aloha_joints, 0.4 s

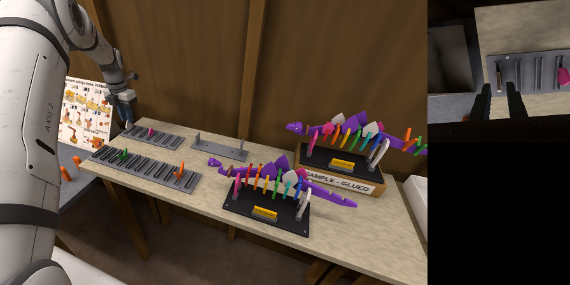R joints -35 57 63 0 60 35, 628 399 56, 0 0 -100, 0 -100 0, 22. Torso joints 505. Base. Camera 109 -178 471, 74 29 -61, 37 -93 1
[-0.612, 0.998, 1.105, 0.003, 1.043, 0.611, 0.20, 0.505, 0.000, 0.000, 0.000]

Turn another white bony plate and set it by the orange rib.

[-0.612, 1.023, 1.105, 0.003, 1.018, 0.611, 0.20, 0.505, 0.000, 0.000, 0.000]
